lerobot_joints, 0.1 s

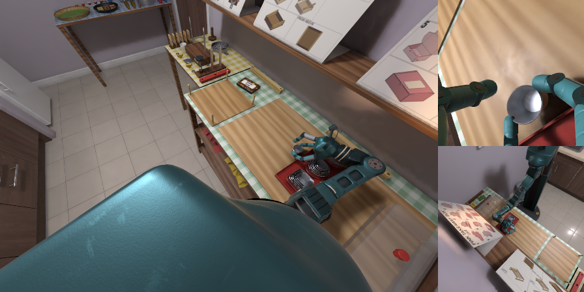R joints 15 43 55 87 -107 97, 583 76 71, -1 70 -71, 1 -71 -70, 51, tips 0 -27 149, 32 18 152, -32 19 152. Torso joints 532. Base. Head 49 59. Camera 75 51 651, 34 39 -85, 75 -66 0
{"j1.pos": 15.1, "j2.pos": 43.5, "j3.pos": 54.7, "j4.pos": 87.0, "j5.pos": -106.6, "j6.pos": 96.9, "grip.pos": 34, "thumb_x.pos": 0.0, "thumb_y.pos": -27.0, "thumb_z.pos": 149.5, "index_x.pos": 31.6, "index_y.pos": 18.3, "index_z.pos": 151.8, "middle_x.pos": -32.4, "middle_y.pos": 18.7, "middle_z.pos": 151.7, "t1.pos": 531.9, "forward.pos": 0.0, "left.pos": 0.0, "turn_left.pos": 0.0, "pan.pos": 48.8, "tilt.pos": 58.7}

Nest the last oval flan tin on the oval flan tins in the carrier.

{"j1.pos": 16.1, "j2.pos": 41.7, "j3.pos": 61.6, "j4.pos": 87.9, "j5.pos": -103.8, "j6.pos": 102.4, "grip.pos": 26, "thumb_x.pos": 0.0, "thumb_y.pos": -35.0, "thumb_z.pos": 152.5, "index_x.pos": 29.7, "index_y.pos": 17.3, "index_z.pos": 152.8, "middle_x.pos": -30.4, "middle_y.pos": 17.7, "middle_z.pos": 152.7, "t1.pos": 531.9, "forward.pos": 0.0, "left.pos": 0.0, "turn_left.pos": 0.0, "pan.pos": 48.7, "tilt.pos": 58.7}
